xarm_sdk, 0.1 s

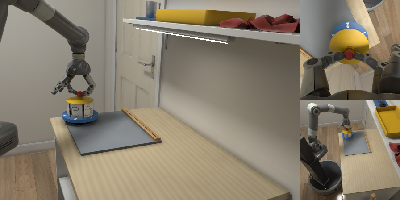R 535 -132 149, 0 0 -100, -7 100 0, 23, tips 0 -27 158, 30 119 162, 0 20 160, -30 119 162. Base. Camera -643 -797 541, 93 24 -29, 26 -96 5
arm.set_servo_cartesian([534.9, -132.0, 149.0, -180.0, 0.1, -176.0])
arm.set_gripper_position(131)
arm.move_thumb(0.0, -27.1, 157.6)
arm.move_index(30.3, 119.3, 161.6)
arm.move_middle(0.0, 19.7, 159.5)
arm.move_ring(-30.3, 118.9, 162.0)
base.move(0.0, 0.0, 0.0)

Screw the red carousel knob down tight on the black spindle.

arm.set_servo_cartesian([535.8, -131.3, 149.0, -180.0, 0.1, -200.5])
arm.set_gripper_position(47)
arm.move_thumb(0.0, -23.3, 156.1)
arm.move_index(30.3, 111.3, 167.6)
arm.move_middle(0.0, 14.5, 157.4)
arm.move_ring(-30.3, 110.9, 168.0)
base.move(0.0, 0.1, 0.0)
